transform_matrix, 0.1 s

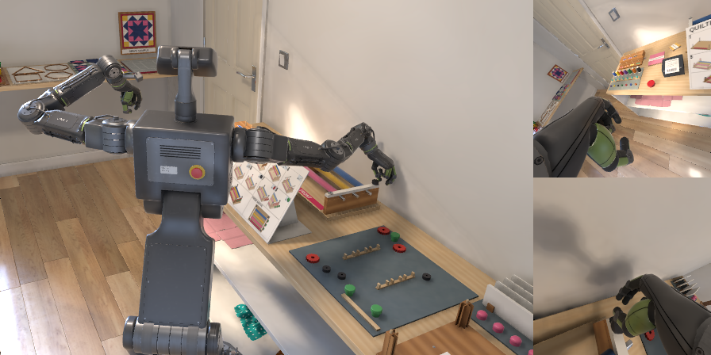R 470 -713 927, -1 -2 -100, -26 -97 2, 15, tips 21 41 119, 25 71 126, 7 71 125, -10 41 65, -21 39 58. L 400 265 1168, 0 -1 -100, -96 27 0, 16, tips 17 -26 107, 17 -69 108, 6 -44 74, -10 -40 66, -22 -39 60. Base. Camera -1476 -282 1857, 90 1 -44, 4 -100 6
right matrix: 0.965 -0.261 -0.010 0.470 -0.261 -0.965 -0.016 -0.713 -0.006 0.018 -1.000 0.927; gripper: 0.015; thumb: 0.021 0.041 0.119; index: 0.025 0.071 0.126; middle: 0.007 0.071 0.125; ring: -0.010 0.041 0.065; little: -0.021 0.039 0.058
left matrix: -0.270 -0.963 -0.002 0.400 -0.963 0.270 -0.006 0.265 0.006 0.001 -1.000 1.168; gripper: 0.016; thumb: 0.017 -0.026 0.107; index: 0.017 -0.069 0.108; middle: 0.006 -0.044 0.074; ring: -0.010 -0.040 0.066; little: -0.022 -0.039 0.060
base: 0.000 0.000 0.000

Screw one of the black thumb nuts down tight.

right matrix: 0.968 -0.252 -0.011 0.472 -0.252 -0.968 -0.006 -0.706 -0.009 0.008 -1.000 0.925; gripper: 0.049; thumb: 0.010 0.007 0.124; index: 0.023 0.073 0.126; middle: 0.006 0.072 0.126; ring: -0.010 0.040 0.065; little: -0.021 0.039 0.059
left matrix: -0.270 -0.963 -0.002 0.400 -0.963 0.270 -0.008 0.266 0.008 0.000 -1.000 1.168; little: -0.021 -0.039 0.059
